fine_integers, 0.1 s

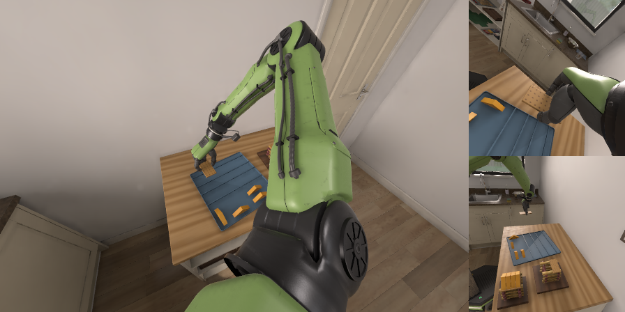R 448 -320 254, 1 0 -100, 34 94 0, 26, tips 15 18 125, 15 74 126, 6 44 67, -10 41 59. Base. Head -52 46. Camera 100 -64 750, 43 -55 -72, -79 -61 0
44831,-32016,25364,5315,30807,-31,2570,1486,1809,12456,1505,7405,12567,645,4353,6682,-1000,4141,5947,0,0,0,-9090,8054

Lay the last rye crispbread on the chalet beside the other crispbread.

44597,-32663,25249,6016,30818,538,1095,1498,2366,12403,1561,6847,12504,644,4354,6672,-998,4143,5938,-3,0,0,-9081,8055
